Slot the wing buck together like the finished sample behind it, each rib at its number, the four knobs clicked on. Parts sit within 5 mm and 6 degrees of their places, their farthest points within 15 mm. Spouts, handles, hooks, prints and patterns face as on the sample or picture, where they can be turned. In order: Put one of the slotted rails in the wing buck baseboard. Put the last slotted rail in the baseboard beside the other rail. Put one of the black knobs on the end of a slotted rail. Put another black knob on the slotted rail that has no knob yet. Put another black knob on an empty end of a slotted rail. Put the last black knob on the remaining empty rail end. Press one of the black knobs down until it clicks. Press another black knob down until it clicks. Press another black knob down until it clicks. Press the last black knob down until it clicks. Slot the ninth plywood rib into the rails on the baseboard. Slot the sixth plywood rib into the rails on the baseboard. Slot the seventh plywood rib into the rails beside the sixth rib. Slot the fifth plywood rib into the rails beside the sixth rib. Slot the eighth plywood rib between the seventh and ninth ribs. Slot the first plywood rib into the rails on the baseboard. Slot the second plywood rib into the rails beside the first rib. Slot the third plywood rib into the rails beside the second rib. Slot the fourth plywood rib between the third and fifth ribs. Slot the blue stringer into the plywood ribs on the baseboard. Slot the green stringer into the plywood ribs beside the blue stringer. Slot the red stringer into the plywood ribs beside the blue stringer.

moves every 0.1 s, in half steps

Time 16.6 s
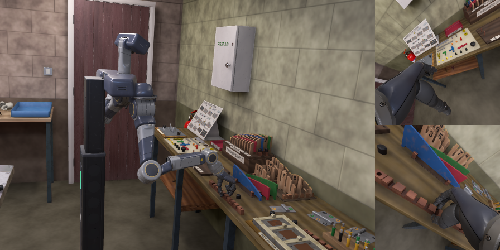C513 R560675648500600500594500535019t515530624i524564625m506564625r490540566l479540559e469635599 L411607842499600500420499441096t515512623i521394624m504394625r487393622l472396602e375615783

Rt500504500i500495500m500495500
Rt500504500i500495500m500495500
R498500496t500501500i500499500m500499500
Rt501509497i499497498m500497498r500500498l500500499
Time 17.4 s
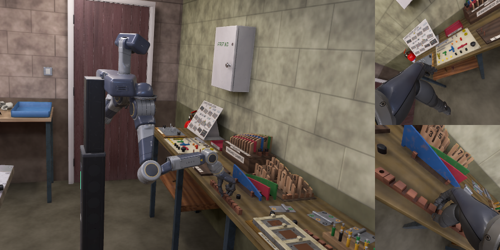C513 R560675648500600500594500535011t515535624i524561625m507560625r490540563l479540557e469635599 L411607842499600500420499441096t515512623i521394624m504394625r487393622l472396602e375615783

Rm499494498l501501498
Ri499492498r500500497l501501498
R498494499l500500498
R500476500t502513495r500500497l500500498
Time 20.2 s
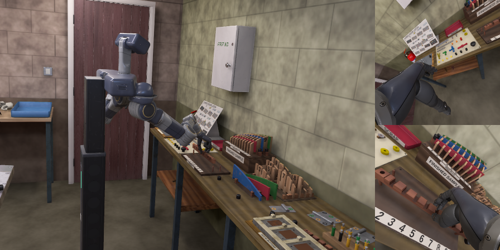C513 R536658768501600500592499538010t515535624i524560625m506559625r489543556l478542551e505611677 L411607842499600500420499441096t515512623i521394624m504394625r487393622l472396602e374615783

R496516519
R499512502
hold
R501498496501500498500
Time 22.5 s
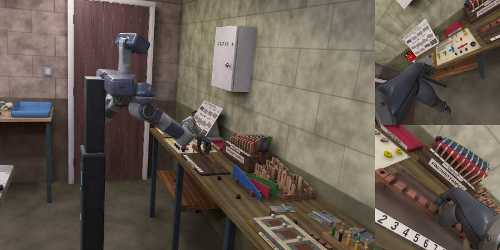C513 R536660770502600503592497539010t515535624i524560625m506559625r490543556l478542551e504611678 L411607842499600500420499441096t515512623i521394624m504394625r487393622l472396602e374615783

hold
hold
hold
R500504497
R498510496
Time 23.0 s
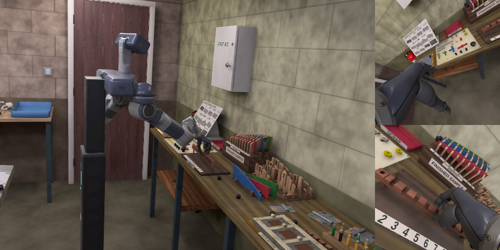C513 R536661770502600503592497539010t515535624i524560625m506559625r490543556l478542551e504611678 L411607842499600500420499441096t515512623i521394624m504394625r487393622l472396602e374615783

R498512496
R500510497
R500514497
R498520496
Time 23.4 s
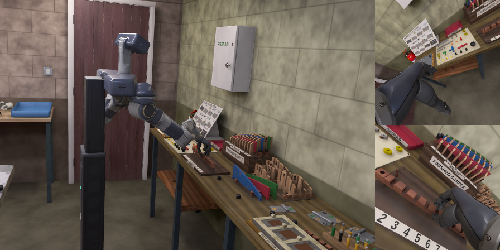C513 R536664770502600503592497539010t515535623i524560625m506559625r489543556l478542551e503612678 L411607842499600500420499441096t515512623i521394624m504394625r487393622l472396602e374615783

R498524496
R498524496
R498522496
R498518496
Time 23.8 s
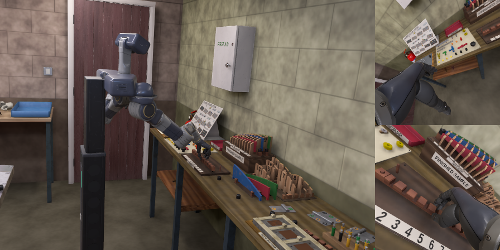C513 R536670770502600503592497539010t515535623i524560625m506559625r489543556l478542551e502614678 L411607842499600500420499441096t515512623i521394624m504394625r487393622l472396602e374615783

R498510496
hold
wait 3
R498500496
hold
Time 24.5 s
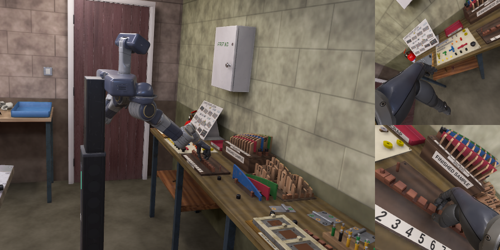C513 R536671770502600503592497539010t515535623i524560625m506559625r490543556l478542551e502614678 L411607842499600500420499441096t515512623i521394624m504394625r487393622l472396602e374615783

R498500496t502513496i498494498m500495498r500499502l500500501
Rt501501499i499501499m501502499r500499504l501498503
Rt500493501i500506500m501507500r501497507l501498507
Rt500491501i500506500m500507500r500498508
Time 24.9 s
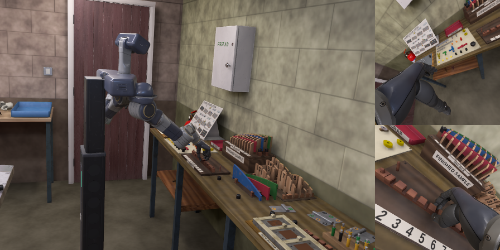C513 R536671769502600503592497539014t515533623i523563625m506562624r490541560l479540555e501614678 L411607842499600500420499441096t515512623i521394624m504394625r487393622l472396602e374615783

Rt500491501i500505500r500499505l500499504
Rt500496500i500502500r500500502l500500502
Rr500500502
Rt500501500i500499500m500499500r500500501
Rr500500501
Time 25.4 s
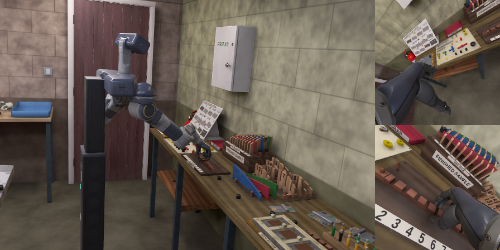C513 R536671769502600503592497539026t515526624i523567625m506567625r490540566l479539559e501614678 L411607842499600500420499441096t515512623i521394624m504394625r487393622l472396602e374615783

hold
hold
R498480499
R498458499
R500432497e518478499
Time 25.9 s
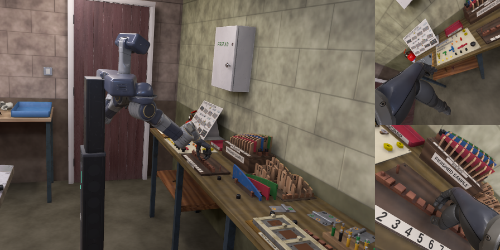C513 R536667770502600503592497539025t515527624i523567625m506566625r490540566l479539559e502614678 L411607842499600500420499441096t515512623i521394624m504394625r487393622l472396602e374615783

R500416497e522472501
R498420496e516474505
R498432496e512476507
R498450499
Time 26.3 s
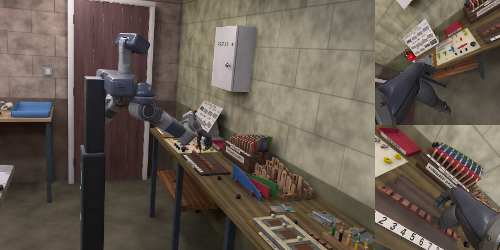C513 R536650769502600504592497539025t515527624i523567625m506566625r490540566l479539559e506608678 L411607842499600500420499441096t515512623i521394624m504394625r487393622l472396602e374615783

R500468497
R497482498
hold
hold
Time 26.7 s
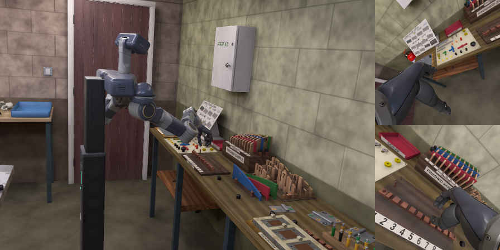C513 R536646770502600503592497539025t515527624i523567625m506566625r490540566l479539559e507607678 L411607842499600500420499441096t515512623i521394624m504394625r487393622l472396602e374615783

R500500497
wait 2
B501498500
B503491500
B507481499
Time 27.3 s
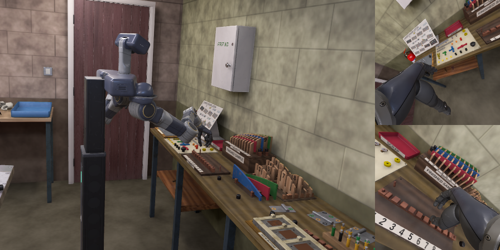C513 R536646769502600503592497539025t515527624i523567625m506566625r490540566l479539559e508607677 L412608841499600500420499441096t515512623i521394624m504394625r487393622l472396602e375615782

B510472498
B514463498
B517455497
B519449497
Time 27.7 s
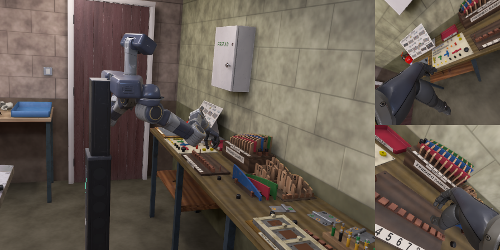C513 R549646755502600503592497539025t515527624i523567625m506566625r490540566l479539559e519607664 L424607828499600500419499441096t515512623i521394624m504394625r487393622l472396602e387615770

B520444497
B521440497
B522438496
B523438496
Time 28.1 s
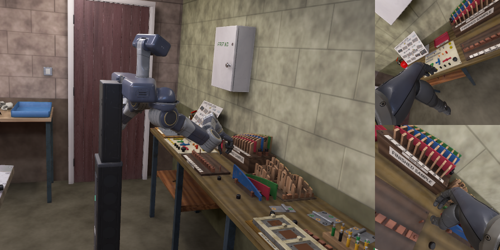C513 R567646733502600503593497538025t515527624i523567625m506566625r490540566l479539559e537607642 L444607807499600500419499442096t515512623i521394624m504394625r487393622l472396602e406615749

B523438497
B522441497
B520445497
B518450497
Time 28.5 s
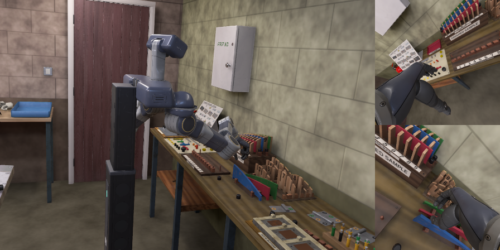C513 R587646710502600503593497537025t515527624i523567625m506566625r490540566l479539559e555607620 L465607786499600500418499443096t515512623i521394624m504394625r487393622l472396602e426615728

B516457497
B513465498
B510473499
B506482499
